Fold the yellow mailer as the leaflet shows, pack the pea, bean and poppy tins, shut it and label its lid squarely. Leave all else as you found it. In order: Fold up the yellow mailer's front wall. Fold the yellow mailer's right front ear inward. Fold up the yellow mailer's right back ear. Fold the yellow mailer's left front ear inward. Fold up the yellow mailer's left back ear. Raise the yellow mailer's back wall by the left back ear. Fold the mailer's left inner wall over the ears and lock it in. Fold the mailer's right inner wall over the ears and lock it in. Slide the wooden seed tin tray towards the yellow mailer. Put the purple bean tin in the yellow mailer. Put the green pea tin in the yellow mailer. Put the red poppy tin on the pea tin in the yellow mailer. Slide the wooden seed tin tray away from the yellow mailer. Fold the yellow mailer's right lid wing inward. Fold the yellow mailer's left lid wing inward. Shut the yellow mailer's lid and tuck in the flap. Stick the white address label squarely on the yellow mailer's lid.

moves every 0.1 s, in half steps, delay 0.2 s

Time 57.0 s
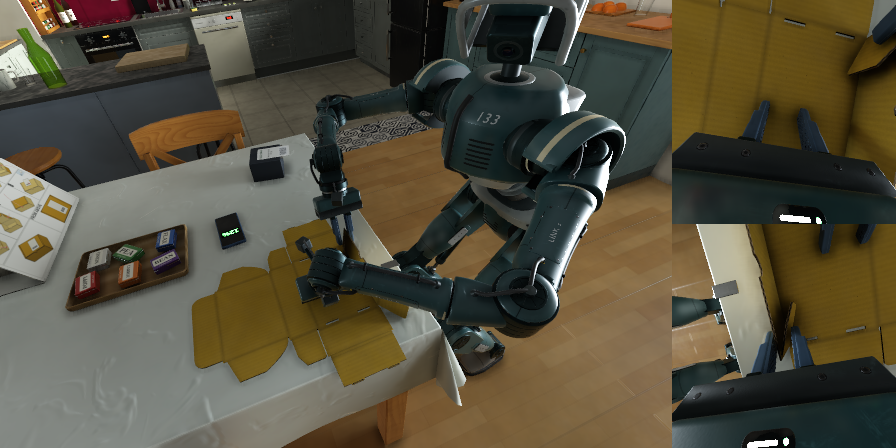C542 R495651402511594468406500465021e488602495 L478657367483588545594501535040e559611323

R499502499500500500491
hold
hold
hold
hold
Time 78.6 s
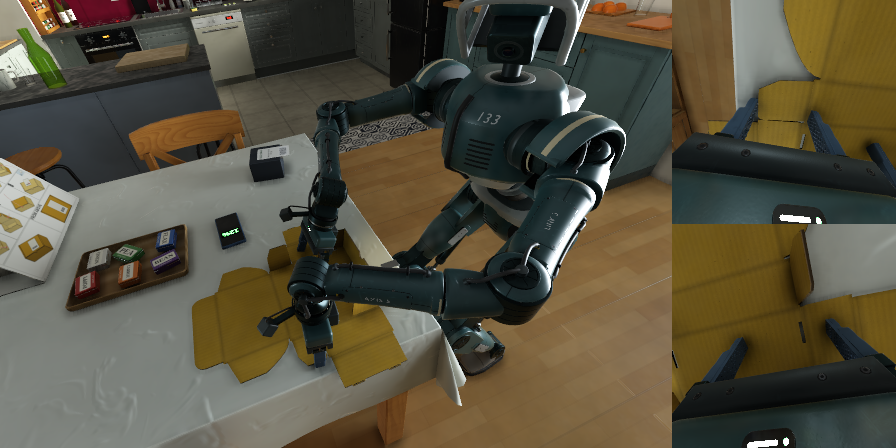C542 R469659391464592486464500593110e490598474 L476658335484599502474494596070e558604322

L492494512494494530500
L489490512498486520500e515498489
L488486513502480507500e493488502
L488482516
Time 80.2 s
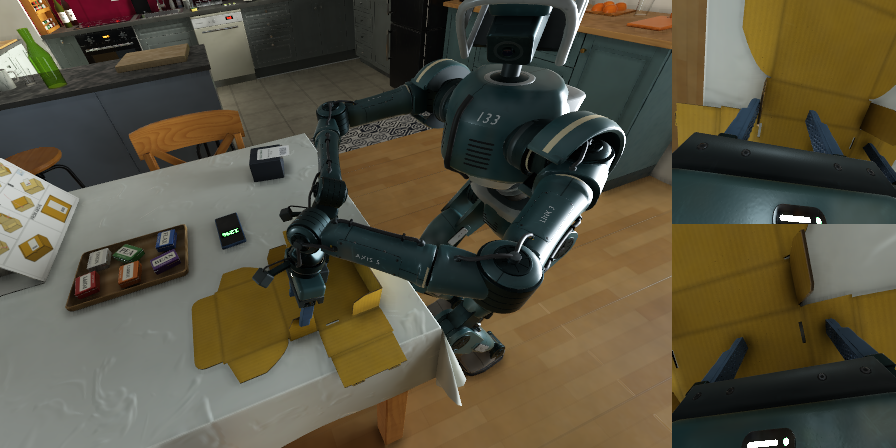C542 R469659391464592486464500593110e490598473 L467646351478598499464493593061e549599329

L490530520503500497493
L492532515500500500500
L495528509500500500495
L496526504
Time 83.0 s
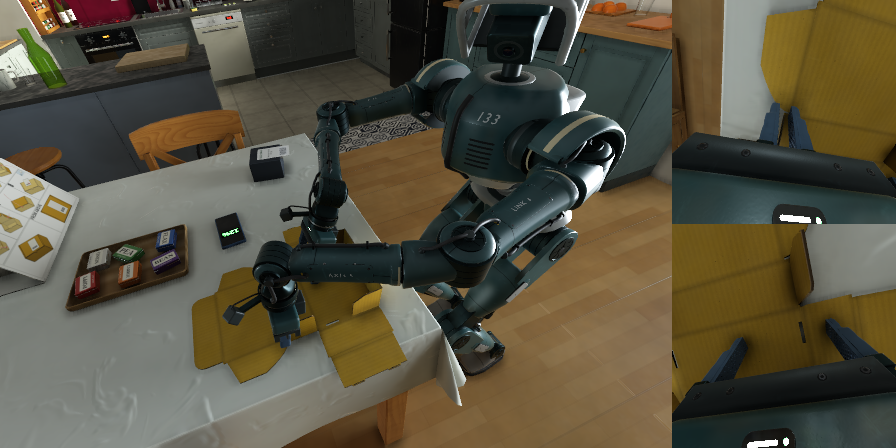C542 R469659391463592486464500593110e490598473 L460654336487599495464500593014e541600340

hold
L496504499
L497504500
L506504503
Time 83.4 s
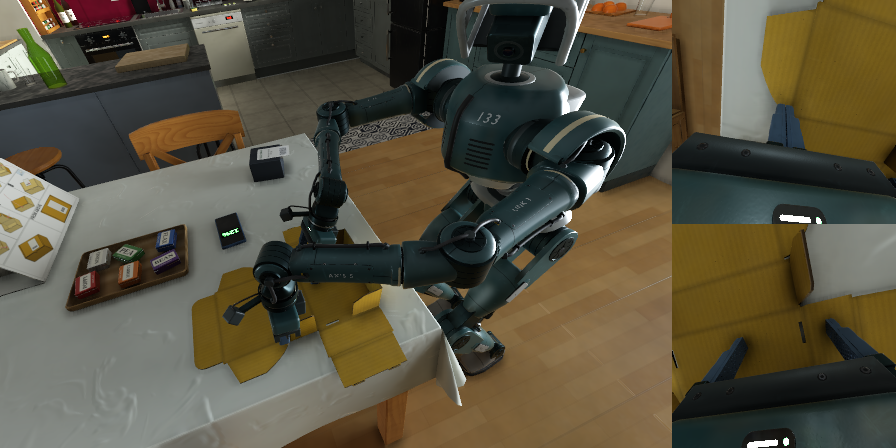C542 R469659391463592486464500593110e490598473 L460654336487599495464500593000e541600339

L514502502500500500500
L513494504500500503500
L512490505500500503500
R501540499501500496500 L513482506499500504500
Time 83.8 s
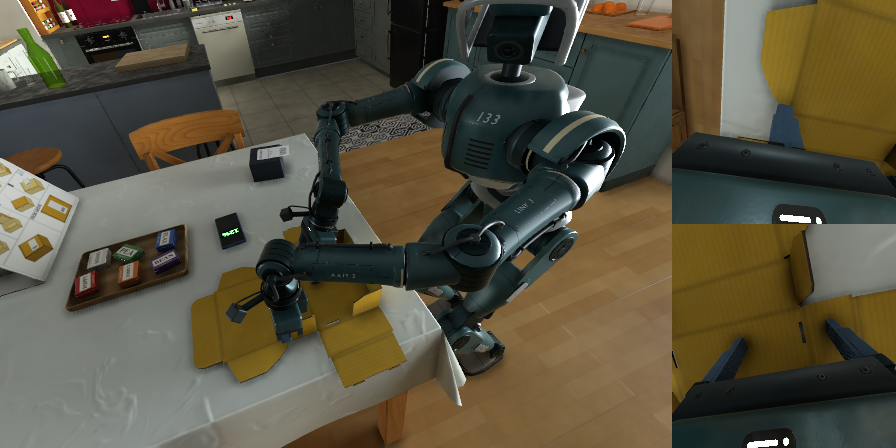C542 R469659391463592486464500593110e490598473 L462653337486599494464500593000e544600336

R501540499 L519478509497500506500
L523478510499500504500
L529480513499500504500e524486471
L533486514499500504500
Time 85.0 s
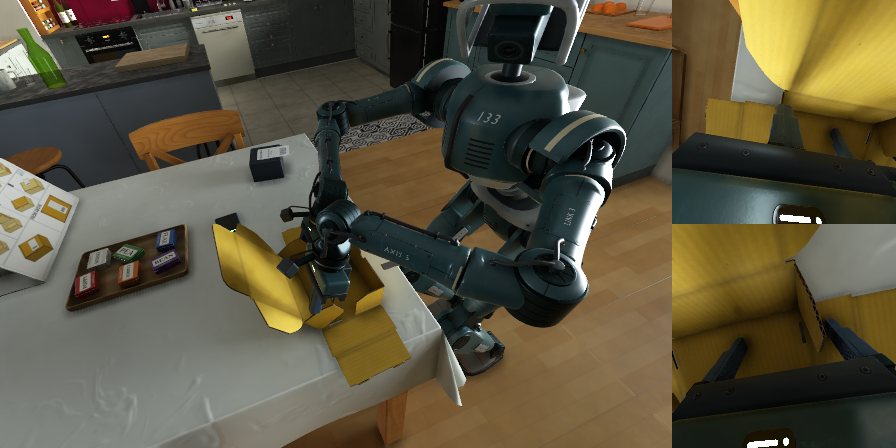C542 R469659391464592485462500593110e490598473 L479641345468594487463500593000e562597318

L514528505
L507524501
hold
hold
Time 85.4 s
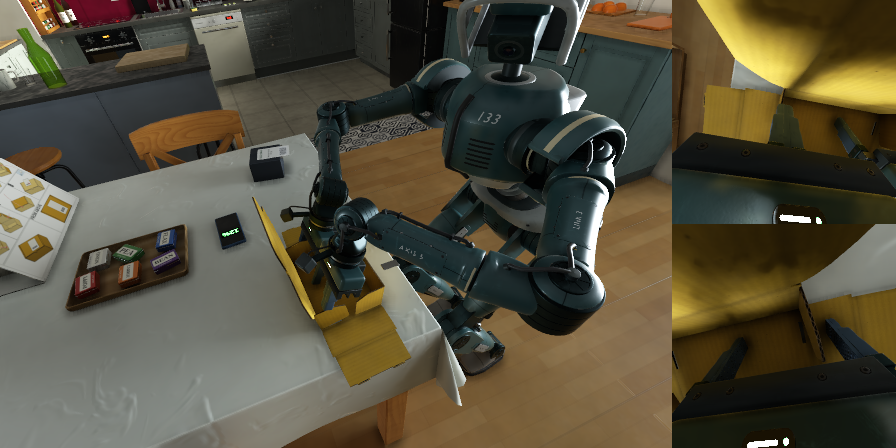C542 R469659391464592485462500593110e490598473 L484643347467594487463500593000e565598317

hold
R501518501503500494489
R502498504503498494475
R500492506503498494500
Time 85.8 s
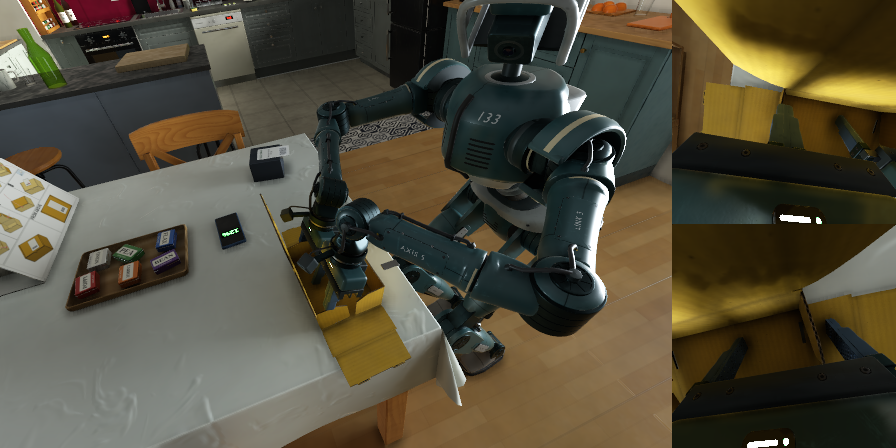C542 R469659391464592485462500593110e490598473 L484643347468594487463500593000e565598317

R495492509501500496472
R493498507503500494500
R495502509503500494476
R495502509501500496500
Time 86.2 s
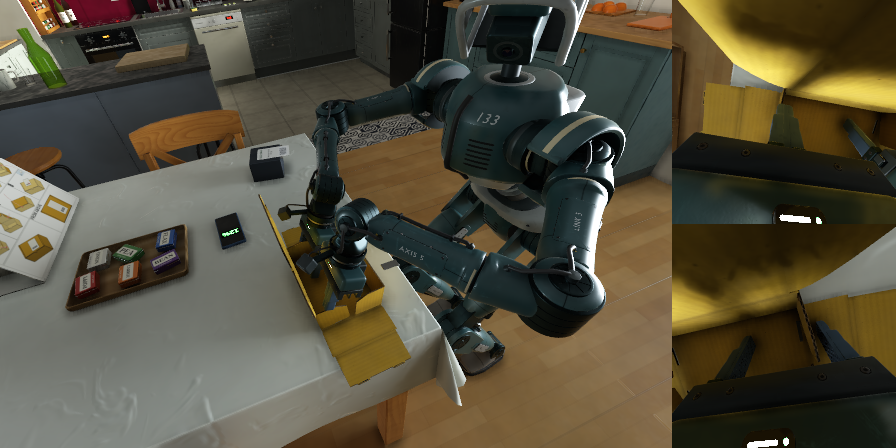C542 R469657392468594487461500592077e489598475 L484643347468594487463500593000e565598317

R493502510503500494480e499494507
R493502507503500494500e499490504
R493500507501500496481e499496504 L499520499e501500499
R495502509503500494500
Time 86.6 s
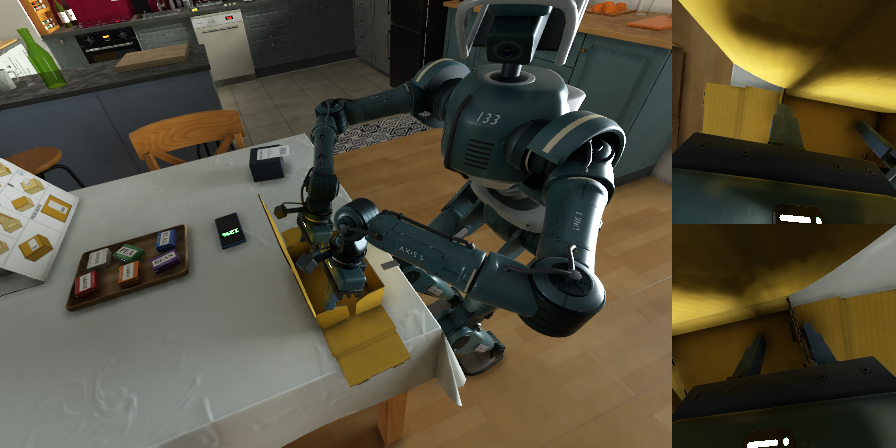C542 R468657395471595488461500592044e489596476 L484643347468594487463500593000e565598317

R495500509503500494481
R495502509503500494500
R493502507501500496500
R496502504
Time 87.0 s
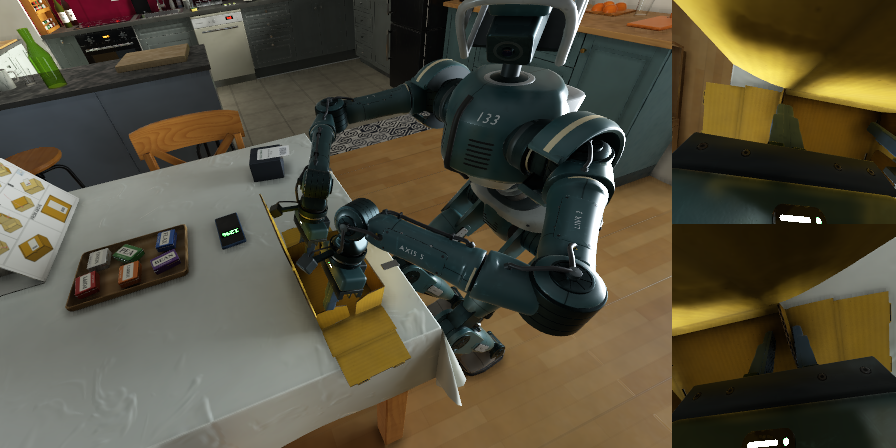C542 R467657396475596489461500592017e489597477 L484643347468594487463500593000e565597317

hold
hold
R499502499501500499484
hold
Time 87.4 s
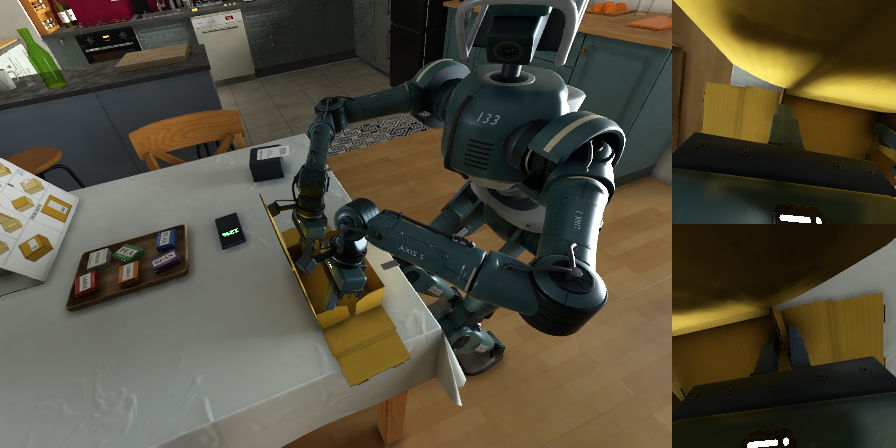C542 R466657397476597490461500592016e489597478 L484643347468594487463500593000e565597317

hold
hold
hold
hold
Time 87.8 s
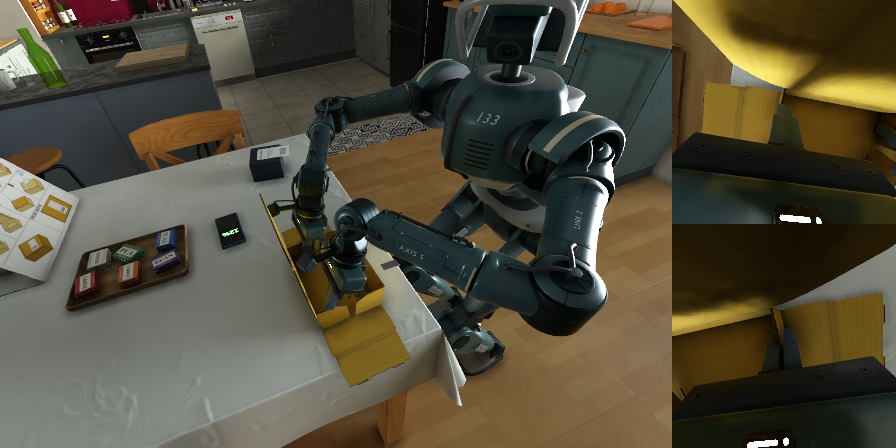C542 R466657397477597490461500592002e489597477 L484643347468594487463500593000e565597317

L508498488508500500500
R497502500501500499500 L519482477517498502500
R499502501501500496500 L534482463526498505500
L545492454533498506500
R500502500501500499500 L547504445537500504500
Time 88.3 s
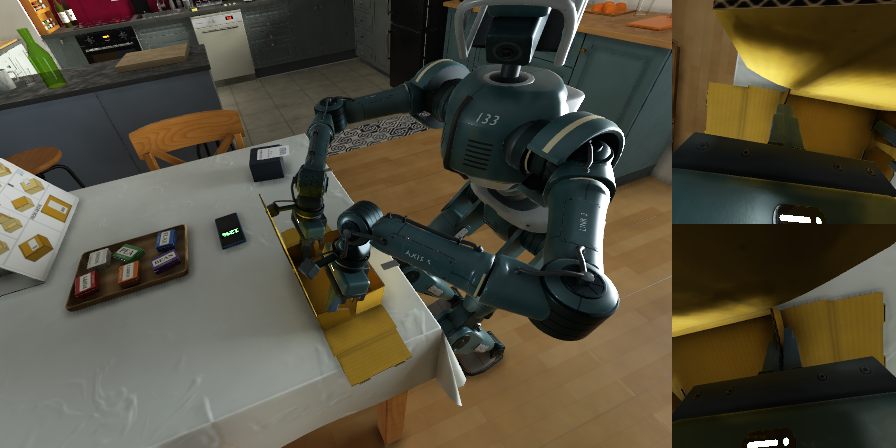C542 R466656397478597491461500592002e489597477 L487641344467594495463492592000e573597312

R500502500501500499500 L545510438537502504500
R500502500500500497500 L539518430536502505500
R500502500500500497500 L538524423537502507500
R500502500496500496500 L536526422537504507500
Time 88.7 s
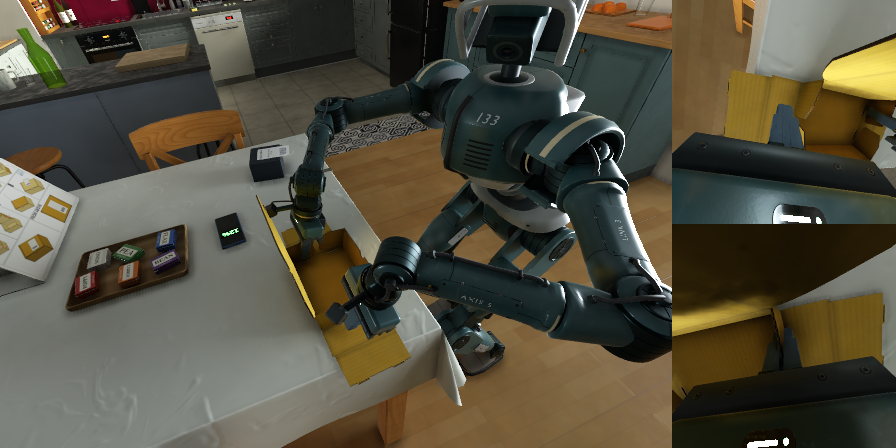C542 R466656398480598491461500592002e489597477 L497641331463591521464465586000e592600307

R500502500491500495500 L532530426534504507500
R499502501488500495500 L523552448529502507500
R499500501488500495500 L512570475519500506500
R499500501490500496500 L497550506510500504500e497516503
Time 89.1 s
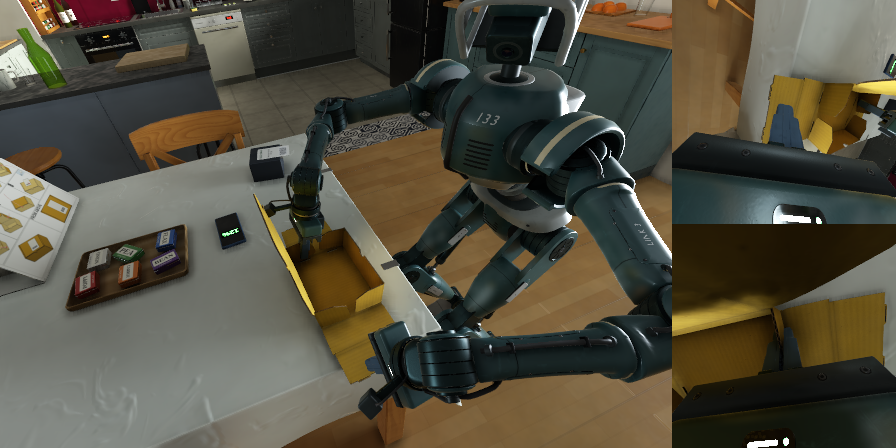C542 R466656398483598488461505592002e489598479 L505648314458579544468441574000e601604306

R499500501491502498500 L487520529e492500500
L486502533e492500500
R499502499499500501500 L490496529e494502500
R501502496506500503500 L492488520e500496500
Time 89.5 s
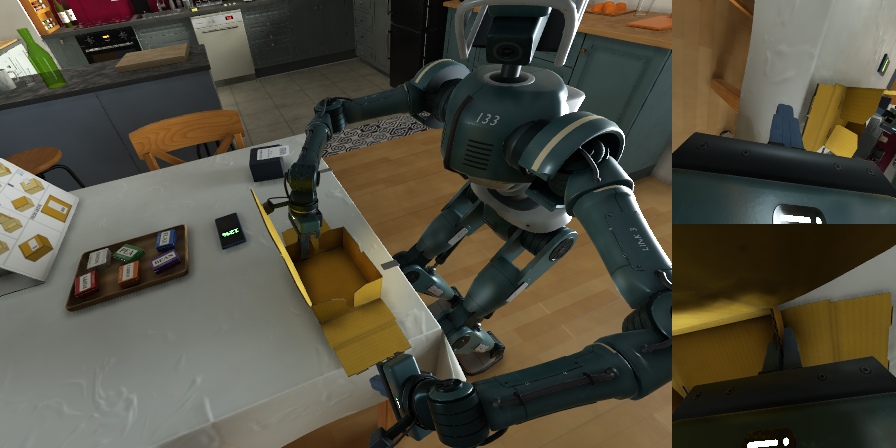C542 R466656398486597482462512592002e488599482 L504657317456575550470436570000e600606307

R501504496512500505500 L494472513
R501506496513500506500 L494460513494500497500
R501508496512498505500 L492452517488500495500
R501510499510498504500 L490450523484500494500
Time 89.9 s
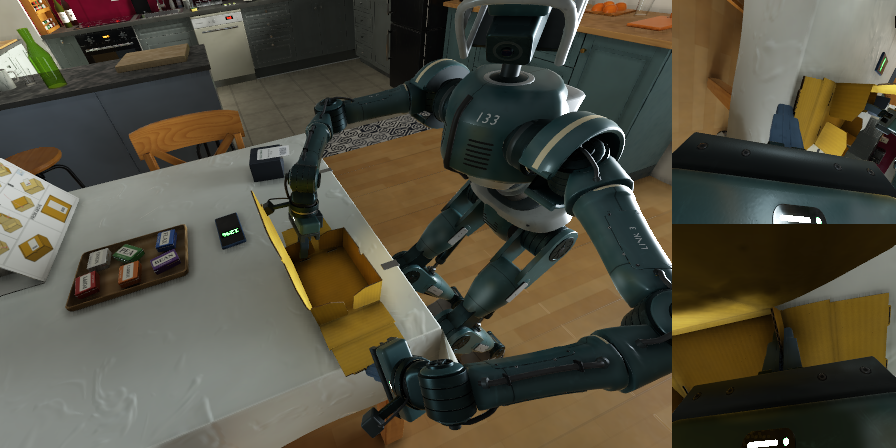C542 R466656398483598488462505592002e489597478 L502652320456576549469436571000e599605307

R500510500510500504500 L487450529480500492500
R501512501 L485456535476500491500
R501512501506498503500 L481460542471500490500
R501514501504498504500 L478468548468500487500
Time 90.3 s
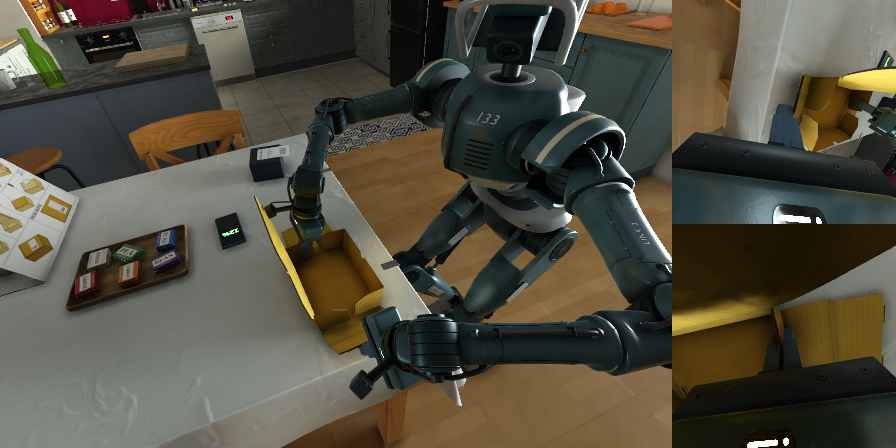C542 R466656397480598493462499592002e489597475 L500641326461584538466448579000e594600307

R501514501503498506500 L478476548467500486515
R503514503502498507500 L481486545470500486500
R503516503503496508500 L482494540471500487529
R503516503503498508500 L483498536473500488500
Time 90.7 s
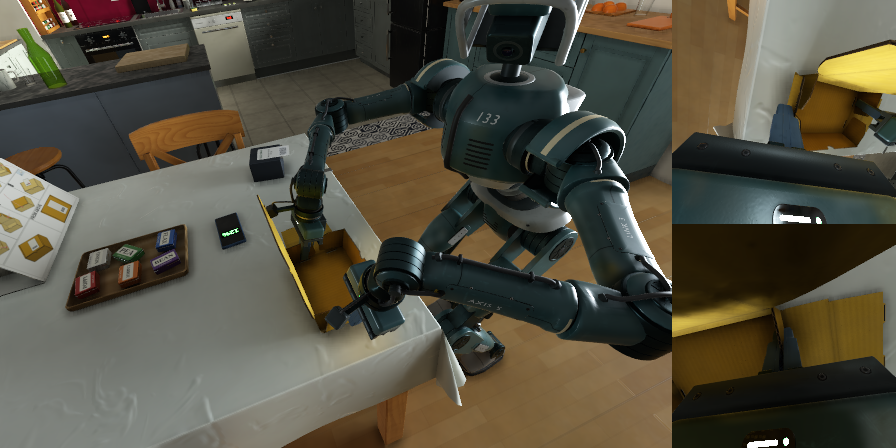C542 R466657397476597492462499592002e489597477 L496634336470594517462472588006e581596309

R503514503502498507500 L485500535474500490526
R501512501500498503500 L485504535478500491500e447482525
R500508503499498499500 L486508533483500492523
L486514530
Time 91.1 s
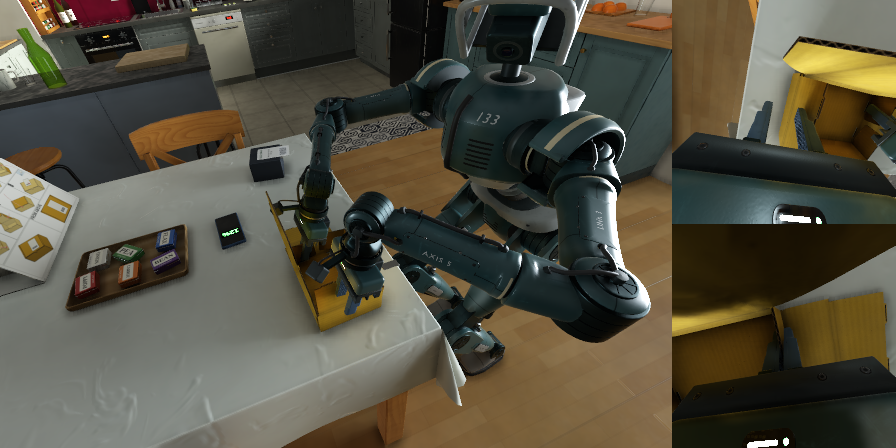C542 R466657397470595489461499592002e489597478 L492634345478598497461494592041e568593315

L487520529
R503508500 L492518517
L496508507
hold
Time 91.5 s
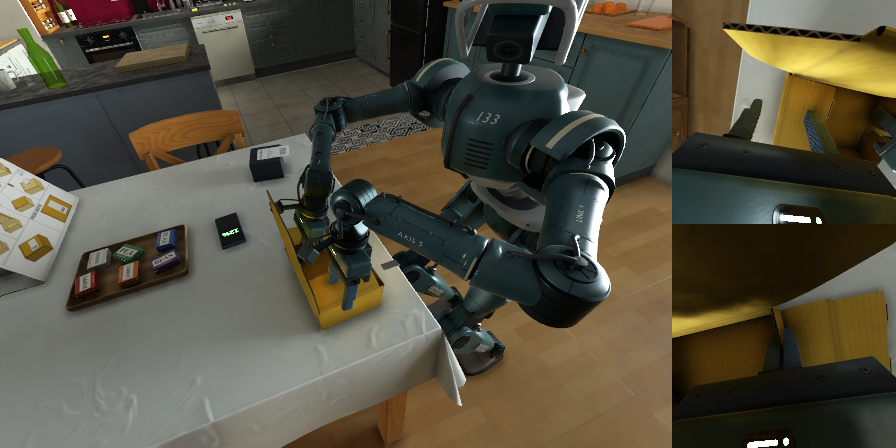C542 R466657397471595488461500592002e489597479 L490637350481598491460501592060e563593318

hold
L495518509499500504507
L492534515495500512504
L492542512494502519500
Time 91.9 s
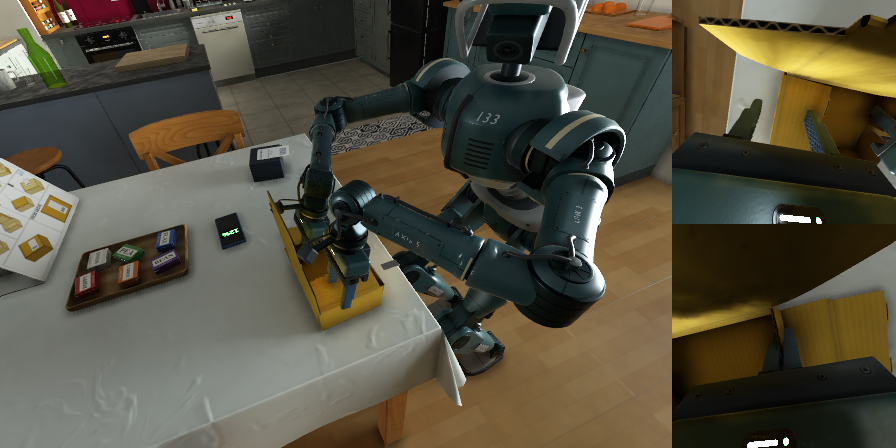C542 R466657397471595488461500592002e489597479 L489638351480597491460500592064e563594318

L495544506493500523490
L496544502491500524500
L498542496490500523489
L501538496491500522500
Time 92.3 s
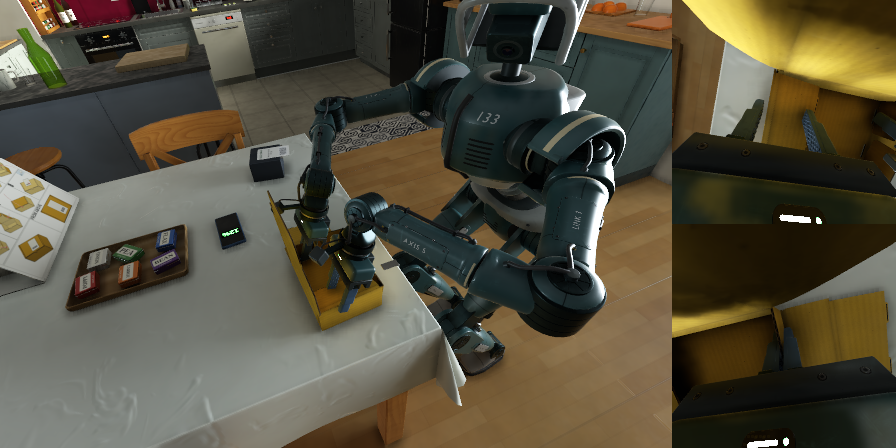C542 R466657397470595488461500592002e489597479 L488647353464592485461500592055e566599316

L501534496492500517488e519516491
L501530493496500510500e515510492
L501528496499502504490e510508495
L502524491
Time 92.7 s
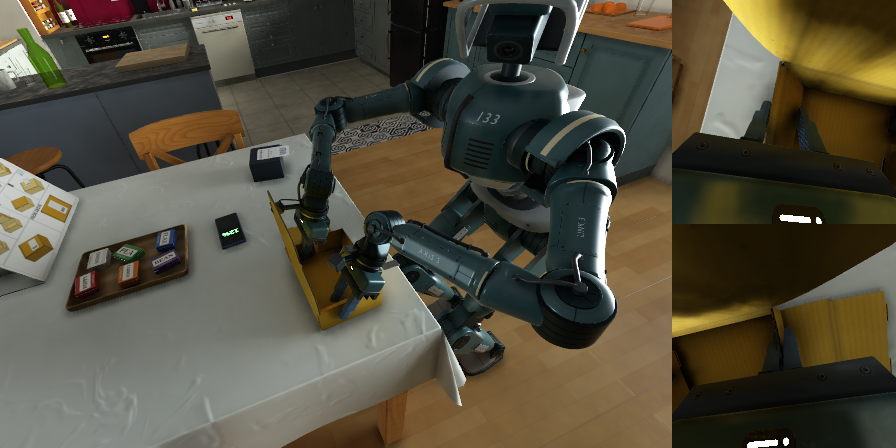C542 R466657397470595488461500592002e489597479 L488653352452585479460500592035e570602314

L503514494500500500490
L504512490499500501500
L504510490497500503490
L502508489492500509490
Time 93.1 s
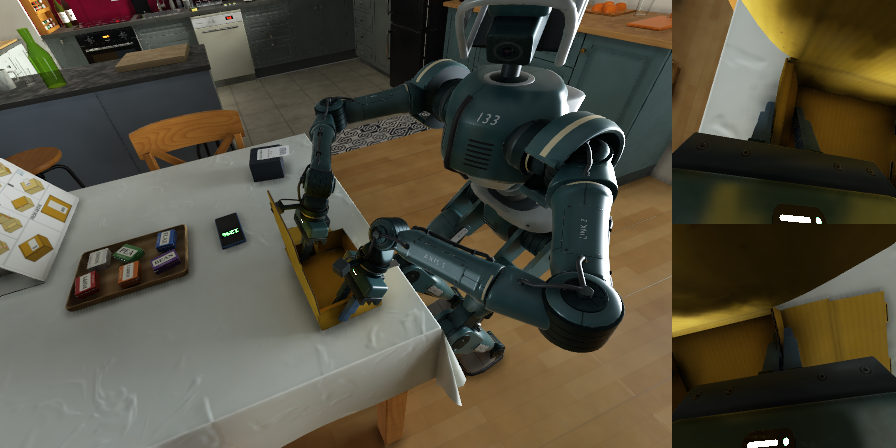C542 R466657398470595488461500592002e489597479 L488655350449583479461499592024e572603313

L502506489489500515490
L501506490492500509491
L500506494496500502493
L500506497499500499494
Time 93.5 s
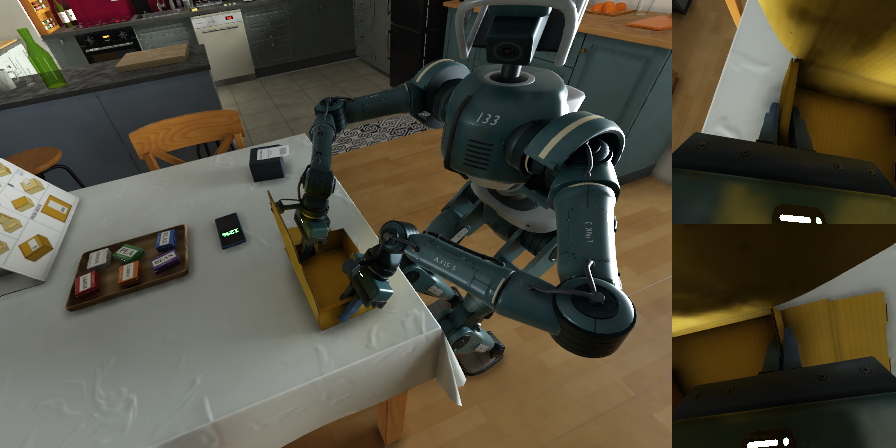C542 R466657398471595488461500592002e489597479 L489655349442577476460499592012e575604312

L499506499499502499495
L499506499500502497495
hold
hold
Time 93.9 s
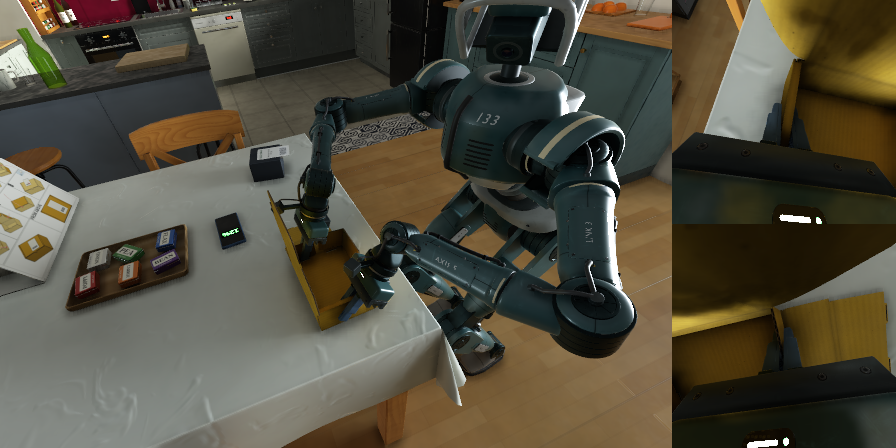C542 R466657398471595488461500592002e489597479 L489655348442577474460500592009e575604312

R501508499500500497508 L499508499501502499508
Re500496497 L500510497
L500516497
L500522497501500499508
R501508499500498500508 L499528499501500499508
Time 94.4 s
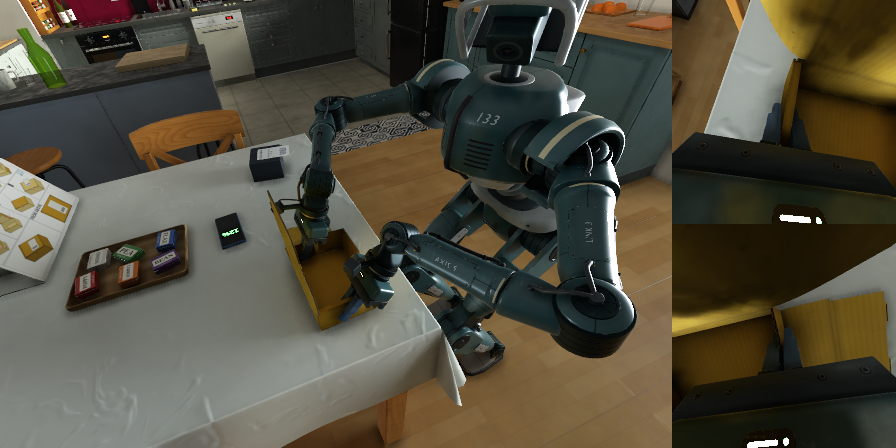C542 R466657398471595488461500592003e489597479 L489655348442577475460500592010e575605312

R501510499499498501500 L499530499501502499500
R501510499499500501500 L499532499
R501510499499500501500 L499534499
hold
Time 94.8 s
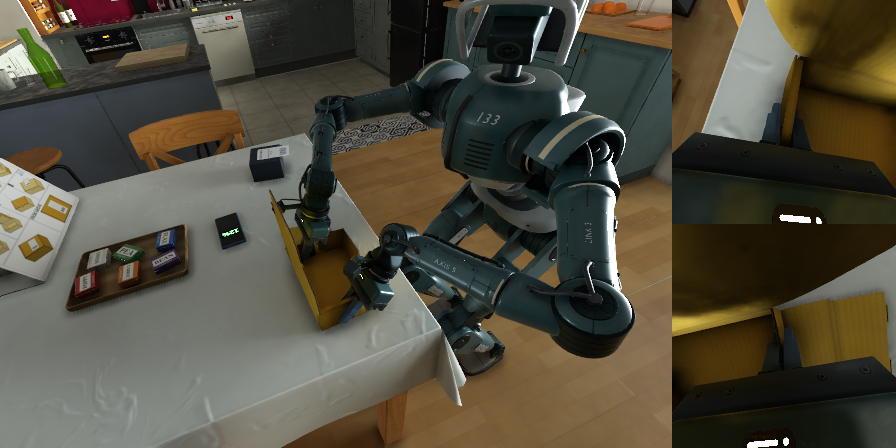C542 R466657398469594487461500592003e489597479 L489656348443578475460500592010e575605313

hold
hold
hold
L499536499
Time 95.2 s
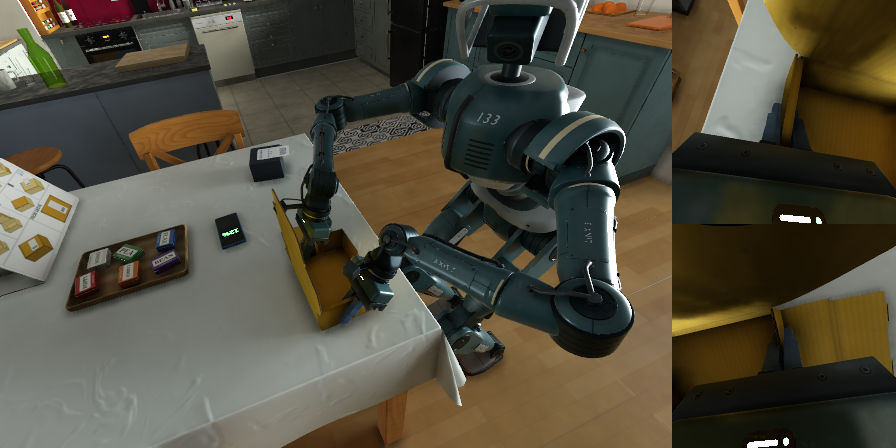C542 R466658398468594487461500592003e489597480 L489656349443578475460500592010e575605313

L499538499
hold
hold
L497538497
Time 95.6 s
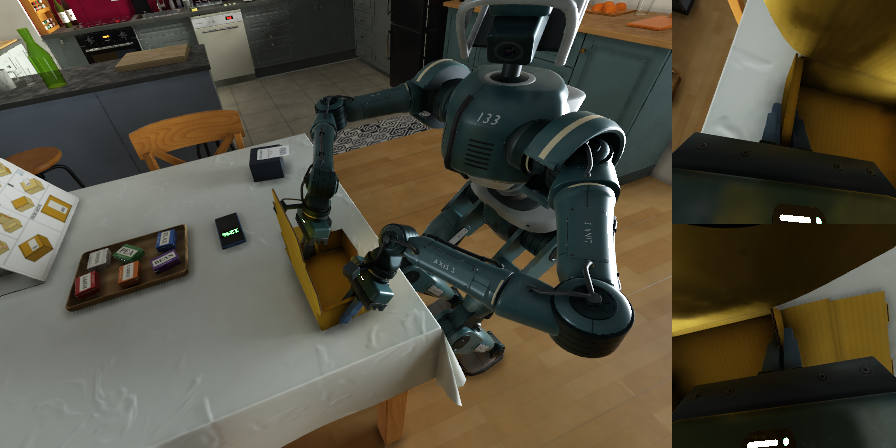C542 R466658398468594487461500592003e489597480 L489657349443579475460500592010e575605313

hold
hold
R497504497500500500500
hold
hold
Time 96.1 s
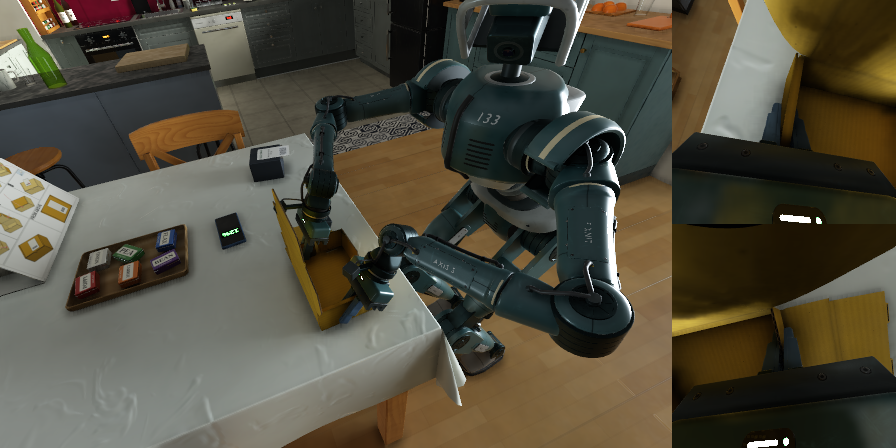C542 R466658398468594487461500592003e489597480 L489657349444579475460500592010e575605313

hold
R497504497501500499511 L497538497499502504490
hold
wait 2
R497498500 L497536497
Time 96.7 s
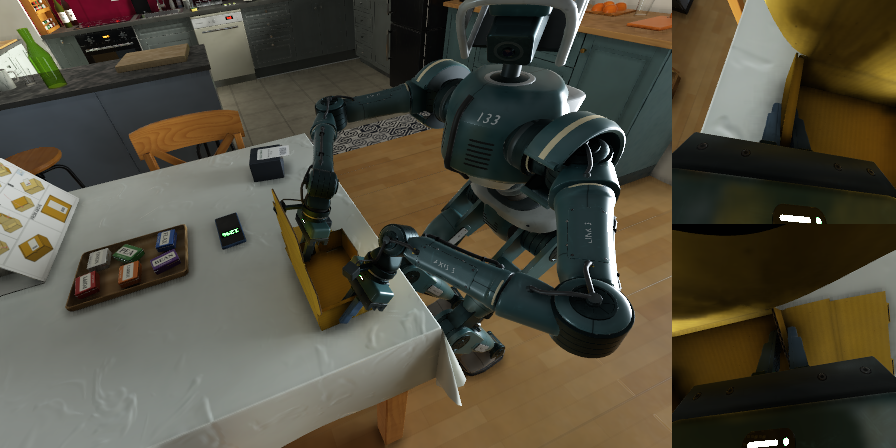C542 R466658397468594487461500592014e489597479 L489657349443579476460500592010e575605313

R504474501497498503500 L497534497
R510446504497498506500 L497532497
R513428506499500504500 L497528497499500501500
R510426509499500499495 L497526497
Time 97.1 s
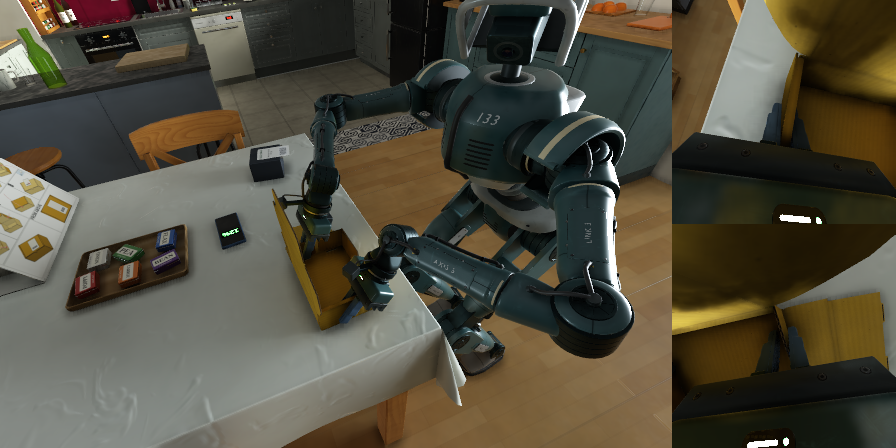C542 R468651398466593485461500592014e488594481 L489657349443579476461500592009e575605313

R495454523490500491500 L497522497
R483490539479500481495e498506577 L497520497
R477506549476498476500 L497516497
R477504552475498477495 L496514499
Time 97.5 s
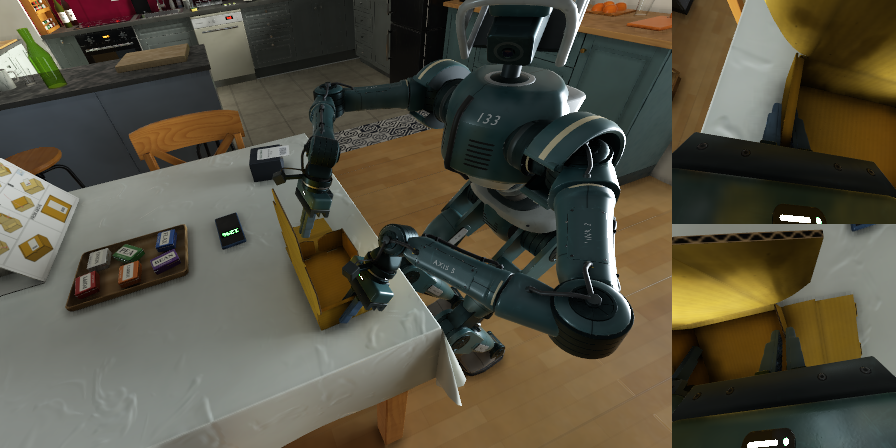C542 R468641404472593478461510592003e488591491 L489657349444579475460500592009e575606313

R476508556474498479500 L496510499
R473516562474496479500 L496506499
R471520571472496480500 L496504499
R469524575472496480500 L497502497500498503500
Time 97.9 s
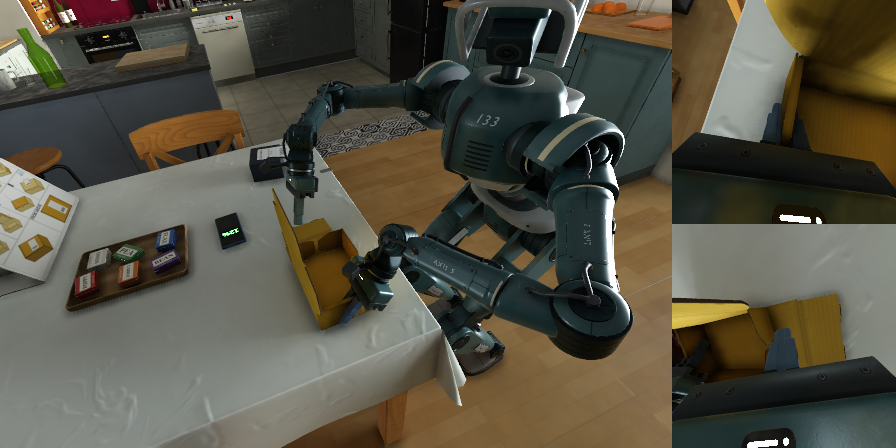C542 R462642416489590459463535586000e491598511 L489657349444579476461500592009e575606313

R469526575474496481500 L497500497503498503500
R471530571475498483500e532526557 L497500497509498505500
R481550550477498487500e527530538 L500500497510498507500
R491568524483500492500e518538516 L500498497512500505500
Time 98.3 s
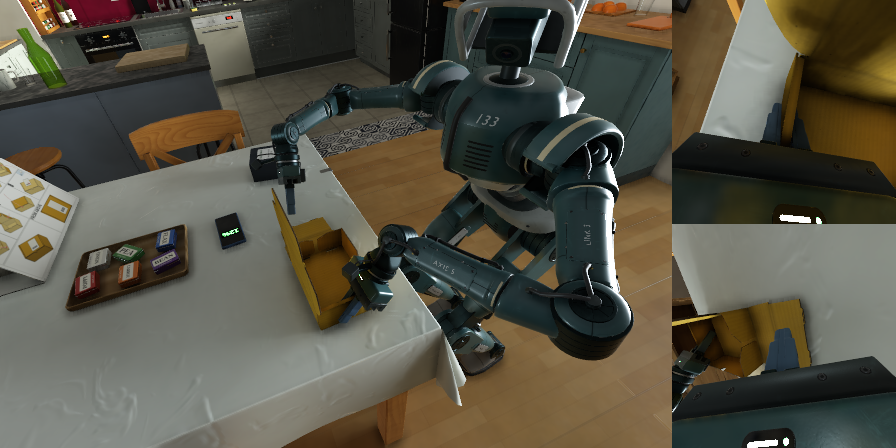C542 R456648433502580441468557576000e498605527 L489657349443579478460497592009e576606312

R502552491490500496500e506524500 L499500499510500504500
R511520470e494508486 L499500499507500504500
R515504465e491502483
R513498471e494504486
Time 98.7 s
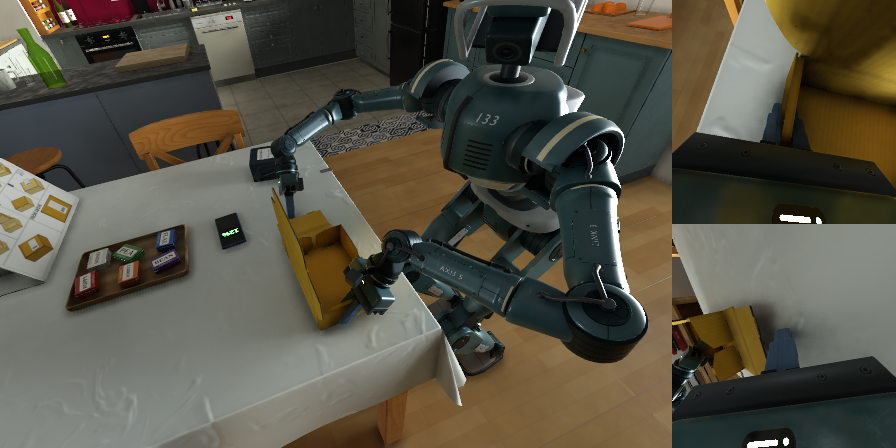C542 R456657433506574433470565570000e500610528 L489656348440578483460489591009e579606311

R509486481e494494492 L500502500496500499500
R506474487503500500500e494488495 L500504500488500495500
R505460486506500503500 L499506501486500495500
R506452481510500504500 L500506503486500495500
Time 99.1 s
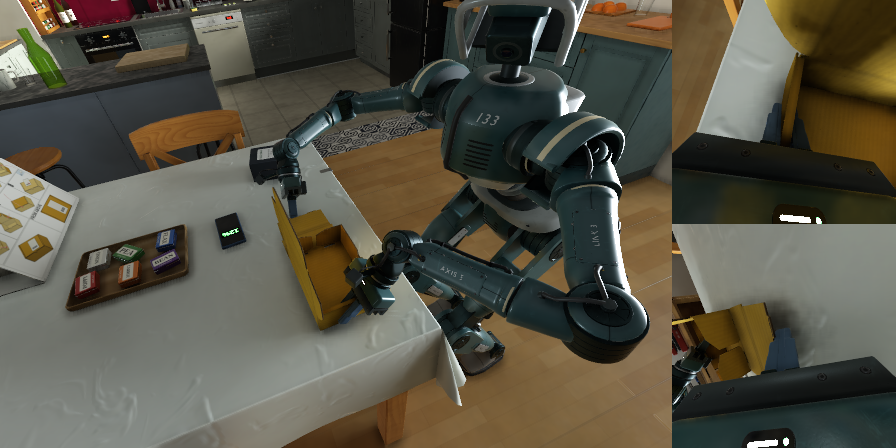C542 R458654428505575434470564571000e498609526 L489657348442579480460493591009e577606312

R512448475516500506500 L500508503487500496500
R513450471520500508500 L499510501489500498500
R515454463523500510500
R516458455527502512500
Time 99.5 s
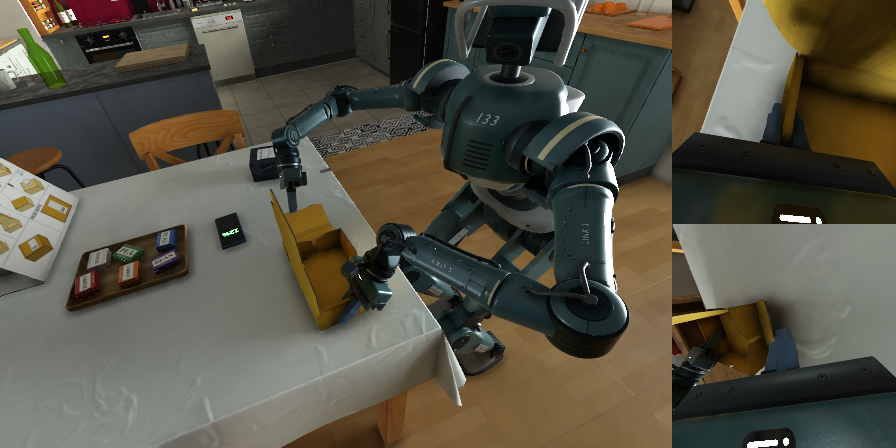C542 R460644423502582443467554577000e494602521 L489657349445579474460502591009e573606313

R520470451532500513500
R522478449532500513515
R518486454532500513500e485456419
R515494460530500511527e491460418
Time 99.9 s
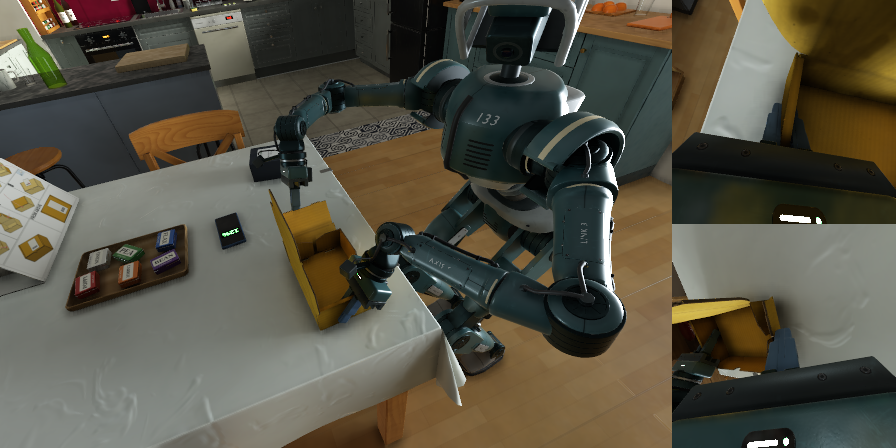C542 R464636413493593463463532587003e489593505 L489657349445579474460502591009e573606313

R515498463527500512500e497468424
R515500463526500510524
R515504465522500509500 L500508497499500504500
R514508467516500506522 L500506497502500504500
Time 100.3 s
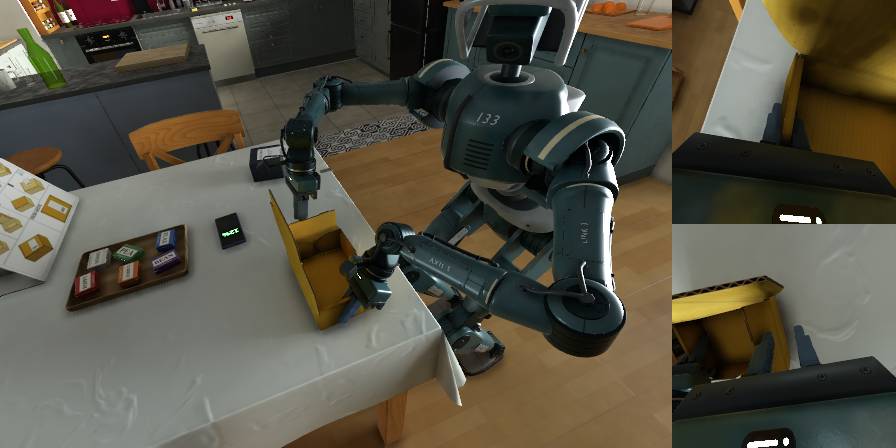C542 R468635405484598485461508592038e488585487 L489657349445579474460502591009e573605313

R513516468509500502500
R511520470
R508516483
L499506501499502504500
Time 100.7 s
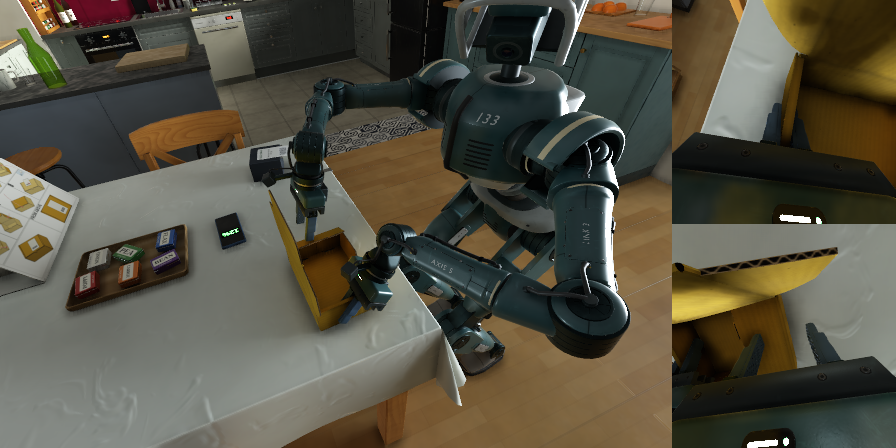C542 R470637398481598493461499592060e489585477 L489657348445579475459501591009e574606313

hold
hold
R502518491497500506507
R504534484495500512504
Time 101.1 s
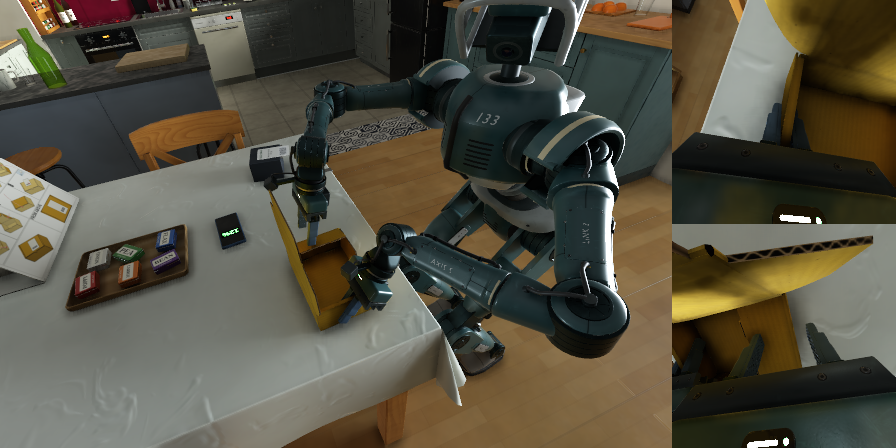C542 R471638397481598492461500592060e489585477 L489657349445579475459501591009e574606313

R502542486492500517500
R500544492491500522492
R498544496490500523500e498510511
R494540500491500524489e498512511
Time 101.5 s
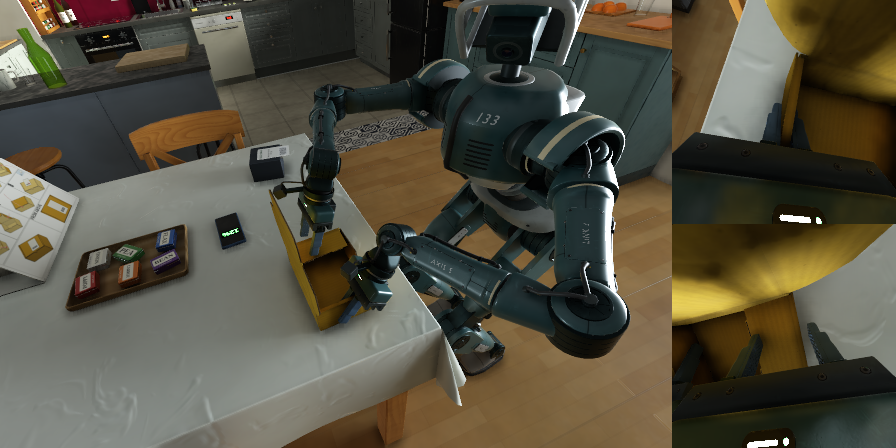C542 R472646395468594487461500592055e489589477 L489657349444579475460500592009e574606313

R496536502491500522500e498516511
R499538504491500516487
R497536506496500510500
R500532503499498504490
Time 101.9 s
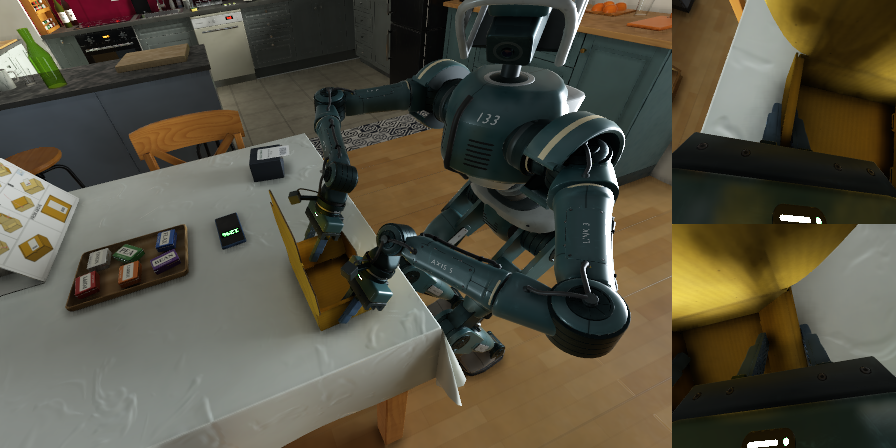C542 R470653396453586480461500592038e488591480 L489657348445579475459501591009e574606313

R496522504
R499514504499500499490
R496512507499502501500
R495510509499502507490
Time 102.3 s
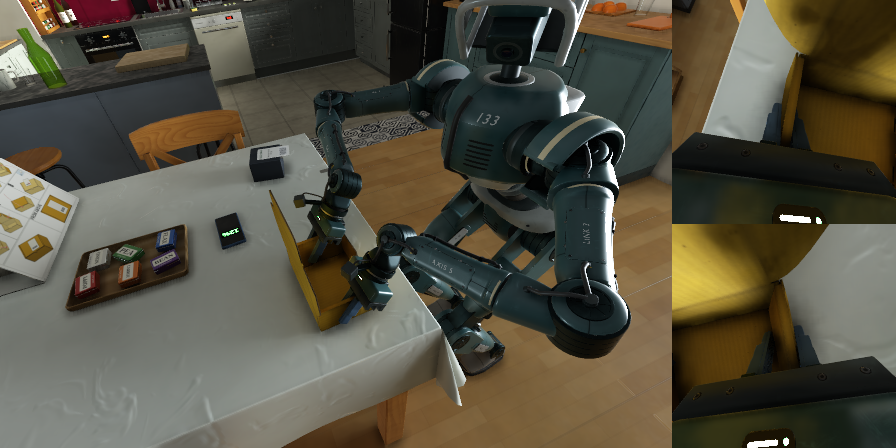C542 R470656397451584478460501592027e488593482 L489657348445580475459501591009e574606313

R493508510499500513490
R493506510498500517490
R495506506498502511491
R496506504502502504492
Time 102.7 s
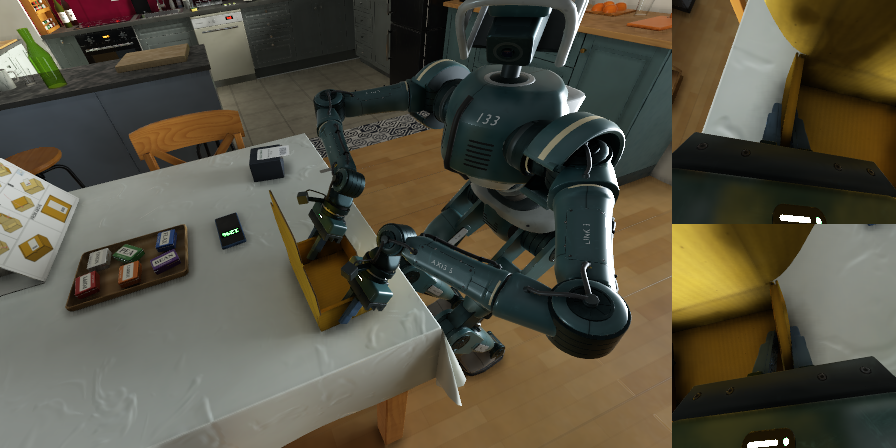C542 R469655398444579474460502592016e488594485 L489657348445579475459501591009e574606313

R496506502504502501494
R499506499503500500495
R499506499501500499495
hold
